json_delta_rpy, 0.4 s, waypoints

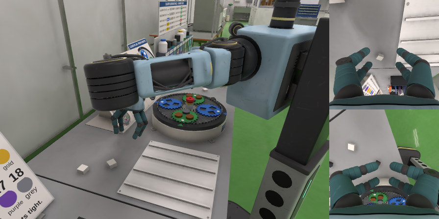R 383 -309 155, 0 0 -100, -99 -11 0, 19, tips 19 -17 109, 19 18 109, -19 17 109, -19 -17 109. L 320 366 86, -14 28 -95, -89 -46 0, 56, tips 19 34 131, 19 -38 132, -19 -36 131, -19 36 131. Base. Camera -222 680 503, 66 -58 -47, -65 -76 3

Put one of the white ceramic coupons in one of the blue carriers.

{"right": {"thumb": {"thumb_x": 0.0, "thumb_y": -0.1, "thumb_z": 0.1}, "index": {"index_x": 0.0, "index_y": 0.2, "index_z": 0.1}, "middle": {"middle_x": 0.0, "middle_y": -0.1, "middle_z": 0.1}, "ring": {"ring_x": 0.0, "ring_y": -0.2, "ring_z": 0.1}}, "left": {"position": {"x": 0.3, "y": 60.4, "z": -3.5}, "rotation": {"roll": 1.6, "pitch": 1.0, "yaw": 0.8}, "grip": 0.36, "thumb": {"thumb_x": 0.0, "thumb_y": -7.0, "thumb_z": 0.0}, "index": {"index_x": 0.0, "index_y": 8.3, "index_z": -0.9}, "middle": {"middle_x": 0.0, "middle_y": 7.1, "middle_z": -1.0}, "ring": {"ring_x": 0.0, "ring_y": -7.6, "ring_z": -0.9}}, "base": {"forward": 0.1, "left": 0.1, "turn_left": 0.0}}
